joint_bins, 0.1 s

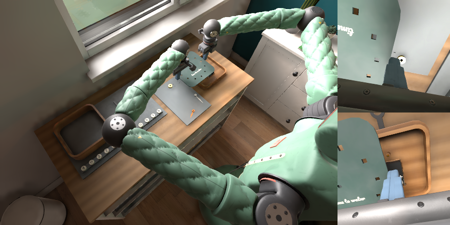R joints 100 60 -102 111 -87 86 56, 724 -332 97, 0 -1 -100, -8 -100 1, 0. L joints 96 18 -96 97 -86 86 -106, 744 -104 96, 0 2 -100, 8 100 2, 0. Torso joints 533. Base. Camera 303 452 968, 32 -36 -88, -73 -69 1

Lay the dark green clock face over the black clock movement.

128 135 128 129 127 128 122 0 128 121 127 125 128 126 132 0 128 128 128 128
